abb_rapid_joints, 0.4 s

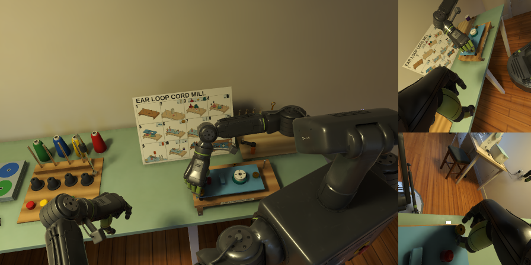R joints 79 2 -88 74 111 -69 -63, 388 134 868, 0 0 -100, -61 79 0, 18, tips 15 24 125, 16 70 126, 7 43 74, -10 40 66, -22 39 60. L joints 75 99 -68 103 127 -80 -62, 332 432 996, -1 -1 -100, -40 92 0, 25, tips 15 -19 125, 15 -74 125, 7 -44 74, -10 -41 66, -21 -39 60. Torso joints 381. Base. Camera -144 405 1770, 63 -32 -71, -48 -88 -3
T_ROB_R: MoveAbsJ [78.8,2.4,-88.3,74.0,111.3,-68.8,-62.9], vmax, fine, tool0;
T_ROB_R: g_MoveTo 17.7;
T_ROB_R: Set_thumb [15.3,23.9,124.6];
T_ROB_R: Set_index [15.7,69.8,125.9];
T_ROB_R: Set_middle [6.7,43.3,73.6];
T_ROB_R: Set_ring [-9.8,40.2,66.0];
T_ROB_R: Set_little [-21.5,38.7,59.8];
T_ROB_L: MoveAbsJ [75.5,98.8,-67.7,102.7,126.7,-79.9,-62.3], vmax, fine, tool0;
T_ROB_L: g_MoveTo 25.1;
T_ROB_L: Set_thumb [15.1,-18.9,124.5];
T_ROB_L: Set_index [15.2,-74.1,125.2];
T_ROB_L: Set_middle [6.6,-44.0,74.2];
T_ROB_L: Set_ring [-10.0,-40.5,65.9];
T_ROB_L: Set_little [-21.1,-39.2,59.8];
Set_torso [380.6];
Set_base [0.0,0.0,0.0];

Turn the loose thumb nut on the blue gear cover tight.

T_ROB_R: MoveAbsJ [78.7,-13.7,-88.0,48.1,114.5,-95.9,-104.5], vmax, fine, tool0;
T_ROB_R: g_MoveTo 8.2;
T_ROB_R: Set_thumb [15.3,29.9,124.6];
T_ROB_R: Set_index [15.7,62.8,125.9];
T_ROB_R: Set_middle [6.6,43.5,73.6];
T_ROB_R: Set_ring [-9.8,40.2,65.8];
T_ROB_R: Set_little [-21.2,38.7,59.0];
T_ROB_L: MoveAbsJ [75.6,98.8,-67.4,102.8,126.7,-80.1,-62.0], vmax, fine, tool0;
T_ROB_L: g_MoveTo 24.7;
T_ROB_L: Set_thumb [15.4,-19.3,124.2];
T_ROB_L: Set_index [15.2,-74.1,125.1];
T_ROB_L: Set_middle [6.6,-44.0,74.3];
T_ROB_L: Set_ring [-10.1,-40.4,65.1];
T_ROB_L: Set_little [-21.6,-39.1,59.4];
Set_torso [379.5];
Set_base [0.0,-0.1,0.0];
